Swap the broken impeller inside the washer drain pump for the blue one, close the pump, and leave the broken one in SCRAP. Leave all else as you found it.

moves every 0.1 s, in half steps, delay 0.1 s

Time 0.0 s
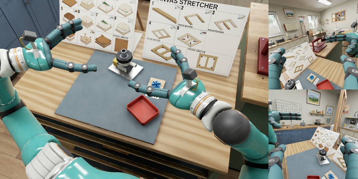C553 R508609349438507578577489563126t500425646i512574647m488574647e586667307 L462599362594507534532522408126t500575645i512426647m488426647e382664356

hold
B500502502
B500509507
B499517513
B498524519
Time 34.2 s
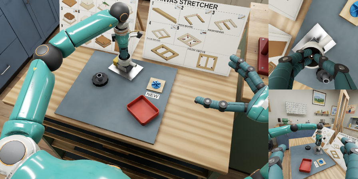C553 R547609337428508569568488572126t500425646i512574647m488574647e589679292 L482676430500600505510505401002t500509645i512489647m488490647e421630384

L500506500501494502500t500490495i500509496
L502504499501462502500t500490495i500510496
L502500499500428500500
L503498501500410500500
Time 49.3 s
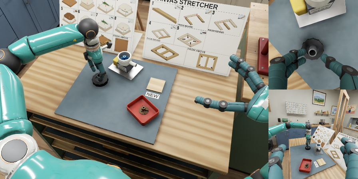C553 R547609338428508569568488572126t500425646i512574647m488574647e589679292 L453681412498600502555503417034t500526646i512475646m488475647e387629379

L501532502
L499534503
L498526501
L499516498
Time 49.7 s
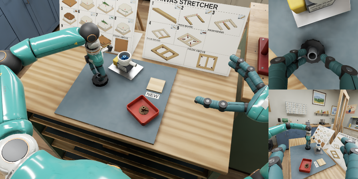C553 R547609338428508569568488572126t500425646i512574647m488574647e589679292 L453686413498600502555503417032t500525646i512476646m488476647e386631379

hold
hold
Lt500495500i500504500m500504500
Lm500505500
Lt500495500i500505500m500505500
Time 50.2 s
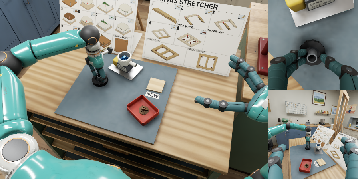C553 R547609338428508569568488572126t500425646i512574647m488574647e589679292 L453688413498600502555503417030t500524646i512477646m488476647e386632380

Lt500495500i500505500m500505500
Lt500495500i500505500m500505500
Lt500495500i500505500m500505500
Lt500497500i500499500m500505500
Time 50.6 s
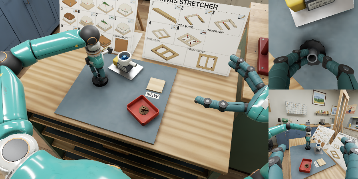C553 R547609338428508569568488572126t500425646i512574647m488574647e589679292 L453688413498600502555503417018t500518646i512482647m488482647e386632380

Lt500498499i500501499m500501499
Lt500495498i500504499m500503499
Lt500491497i500507498m500506498
Lt500493497i500505498m500505498
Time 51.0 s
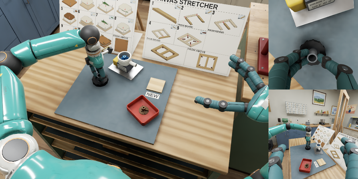C553 R547609338428508569568488572126t500425646i512574647m488574647e589679292 L453688413498600502555503417016t500517646i512483646m488484647e386632380

Li500505498m500505498
hold
Lm500506498
hold
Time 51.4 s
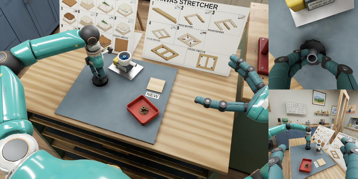C553 R547609338428508569568488572126t500425646i512574647m488574647e589679292 L453688413498600502555503417015t500516645i512483646m488484647e386632380

L500494500t500493498i500506499
L501472502
L503444503
L509418505i500506498
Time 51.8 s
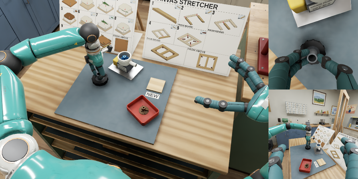C553 R547609338428508569568488572126t500425646i512574647m488574647e589679292 L453684413498600502555503417015t500516646i512484647m488484647e386631379

L517406510t500492497
L537412522t500491497i500507498m500507498
L556428534
L576460545
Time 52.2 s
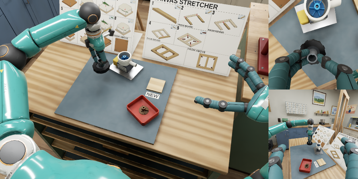C553 R547609337428508569568488572126t500425646i512574647m488574647e589679292 L459665416499600502555503417015t500516646i512484647m488484647e393625380

L584490551
L575504543
L556504534
L531502520
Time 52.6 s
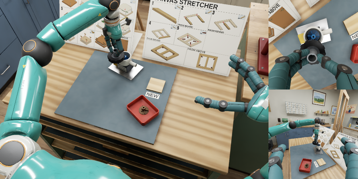C553 R547609338428508569568488572126t500425646i512574647m488574647e589679292 L475662426498600502555502417015t500516646i512484647m488484647e415623383

L512502508
hold
hold
hold
L515506511
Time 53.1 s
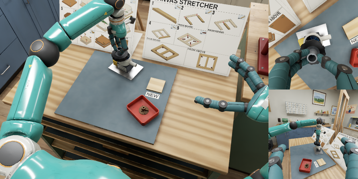C553 R547609338428508569568488572126t500425646i512574647m488574647e589679292 L478663428498600502555503417015t500516646i512484647m488484647e421623383

L528512521
L524518518
L512520508
L501520502
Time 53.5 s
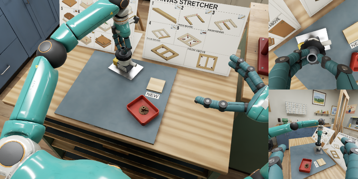C553 R547609338428508569568488572126t500425646i512574647m488574647e589679292 L482665431498600502555503417015t500516646i512484647m488484647e427624382

L500518500
L500510500
hold
L500502500
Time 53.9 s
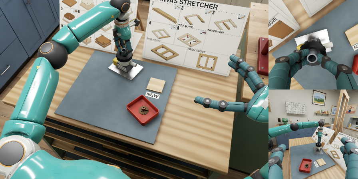C553 R547609337428508569568488572126t500425646i512574647m488574647e589679292 L482668431498600502555503417014t500516646i512484647m488484647e427626383

hold
Lt500494498i500506498m500505498
Lt500498499i500502499m500502499
Lt500501500i500499500m500499500
Lt500502500i500498500m500498500
Lt500503500i500496500m500496500
Lt500504500i500495500m500495500
Li500497500m500496500
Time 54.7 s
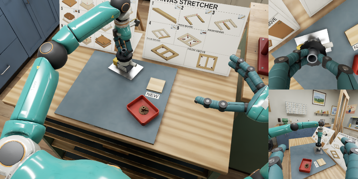C553 R547609338428508569568488572126t500425646i512574647m488574647e589679292 L482668431498600502555503417019t500518646i512482647m488482647e427626383

Lt500503500m500498500
L500500500500492500500t500504500i500498500m500497500
L500500500500456500500t500512500i500489500m500489500
L500500500500418500500t500519500i500481500m500481500
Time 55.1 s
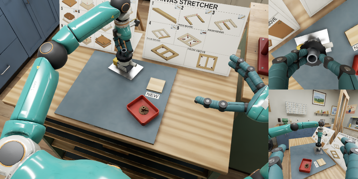C553 R547609338428508569568488572126t500425646i512574647m488574647e589679292 L482668431498600502557503418027t500522646i512478647m488478647e427626383

L500500500500398500500t500525500i500475500m500476500
L500500500500394500500
L500500500500394500500
L500500500501394502500
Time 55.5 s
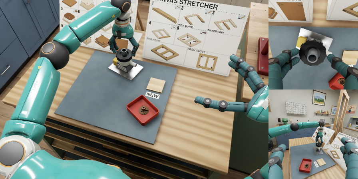C553 R547609338428508569568488572126t500425646i512574647m488574647e589679292 L482668431498600500596502472072t500546646i512456647m488456647e429626382

L500502500501394502500e505492496
L500502500502394499500m500499500
L498500501502394499500
L498502501500394500500
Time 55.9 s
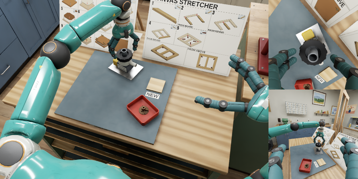C553 R547609338428508569568488572126t500425646i512574647m488574647e589679292 L482668431497600499591503540080t500550646i512452647m488452647e429625382

L501500502500394500500
L500500500500394500500
L500500500500394500500
L498500501501394502500
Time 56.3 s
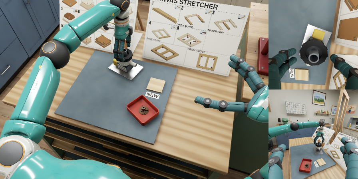C553 R547609338428508569568488572126t500425646i512574647m488574647e589679292 L482669431500600497526503596081t500550646i512452647m488452647e429625382

L500502500501394502500
L500500500502394499500
L500500500502394499500
L500500500500394500500
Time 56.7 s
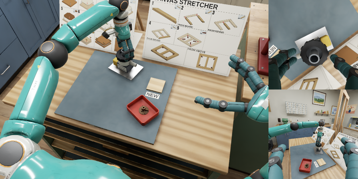C553 R547609338428508569568488572126t500425646i512574647m488574647e589679292 L482669431501600498450502587081t500550646i512452647m488452647e427625382

L500500500500394500500
L500500500500394500500
L500500500500394500500
L500500500500402500500t500501500i500498500m500498500
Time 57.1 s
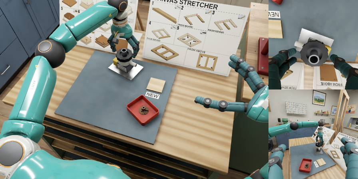C553 R547609338428508569568488572126t500425646i512574647m488574647e589679292 L482669431502600499403503525081t500550646i512452647m488452647e426624382

L500500500502438499500
L500500500502476499500
L500500500500496500500
hold
